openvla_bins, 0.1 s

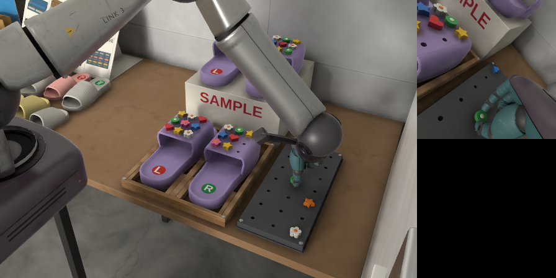R 197 83 948, 0 78 62, 17 -61 77, 8, tips 15 30 125, 16 62 126, 7 44 69, -10 41 61, -21 40 55. Base. Camera 656, 0 -80 -59

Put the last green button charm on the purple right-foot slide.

124 121 124 128 131 130 0 128 128 128 128 128 128 128 128 128 128 128 128 128 128 128 128 128 128
